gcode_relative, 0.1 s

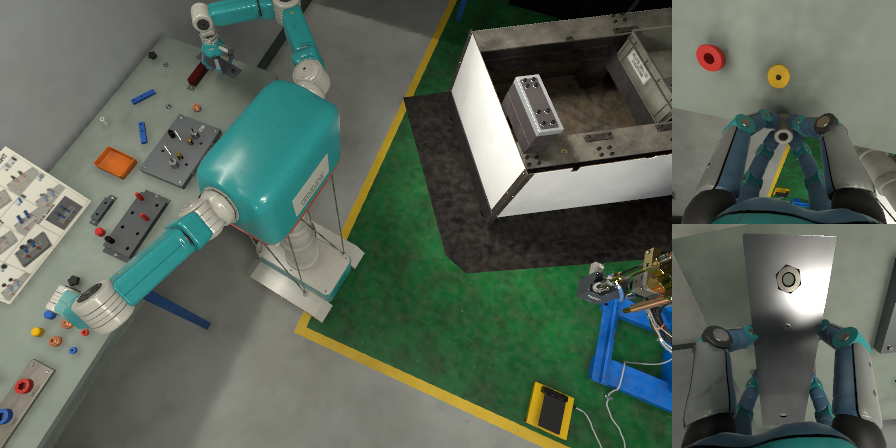R 496 -300 140, -1 0 -100, 72 70 -1, 53, tips 0 -35 123, 34 0 122, 0 32 122, -31 0 122. L 251 644 31, 0 -1 -100, 92 -38 1, 13, tips 0 13 123, 14 0 123, 0 -13 122, -12 0 122. Base. Camera -504 458 1298, 21 -33 -92, -85 -52 -1

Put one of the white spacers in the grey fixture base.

T1 G91 G1 X0.0 Y0.0 Z0.0 A0.0 B0.0 C0.0 S37.8
T2 G91 G1 X4.7 Y-10.7 Z14.9 A0.0 B0.0 C-0.9 S0.3
